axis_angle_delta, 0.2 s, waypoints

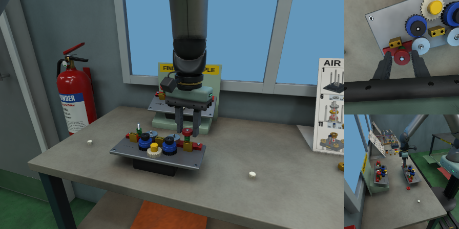R 543 -34 103, 0 0 -100, 20 98 0, 36. Base. Camera 92 -137 345, 87 29 -39, 31 -95 -1

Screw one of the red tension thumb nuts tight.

position: 0.1 0.0 0.0; gripper: 1.9
base: 0.0 0.0 0.0
